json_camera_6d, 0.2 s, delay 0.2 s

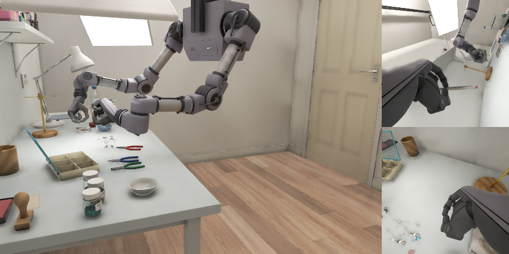R -528 -22 1408, 57 82 -5, -76 50 -40, 0, tips 15 40 108, 21 50 109, 5 44 68, -12 41 60, -27 38 55. L -380 -37 1094, -92 32 21, 19 87 -46, 0, tips 15 -39 108, 21 -53 109, 5 -44 66, -12 -41 58, -27 -39 53. Base. Camera 1108, 0 -97 -23
{"right": {"position": [-0.528, -0.022, 1.408], "rotation": [0.305, -0.271, -0.913, -0.765, 0.501, -0.404], "gripper": 0.000, "thumb": [0.015, 0.040, 0.108], "index": [0.021, 0.050, 0.109], "middle": [0.005, 0.044, 0.068], "ring": [-0.012, 0.041, 0.060], "little": [-0.027, 0.038, 0.055]}, "left": {"position": [-0.380, -0.037, 1.094], "rotation": [0.328, 0.385, 0.863, 0.194, 0.866, -0.461], "gripper": 0.000, "thumb": [0.015, -0.039, 0.108], "index": [0.021, -0.053, 0.109], "middle": [0.005, -0.044, 0.066], "ring": [-0.012, -0.041, 0.058], "little": [-0.027, -0.039, 0.053]}, "base": [0.000, 0.000, 0.000]}

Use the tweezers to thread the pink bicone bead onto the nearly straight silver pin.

{"right": {"position": [-0.530, -0.024, 1.416], "rotation": [0.297, -0.270, -0.916, -0.769, 0.500, -0.398], "gripper": 0.000, "thumb": [0.015, 0.041, 0.107], "index": [0.021, 0.049, 0.108], "middle": [0.005, 0.044, 0.068], "ring": [-0.012, 0.041, 0.060], "little": [-0.027, 0.038, 0.055]}, "left": {"position": [-0.380, -0.037, 1.094], "rotation": [0.327, 0.386, 0.863, 0.194, 0.866, -0.461], "gripper": 0.000, "thumb": [0.016, -0.042, 0.106], "index": [0.021, -0.050, 0.108], "middle": [0.005, -0.044, 0.066], "ring": [-0.011, -0.041, 0.059], "little": [-0.027, -0.039, 0.053]}, "base": [0.000, 0.003, 0.008]}
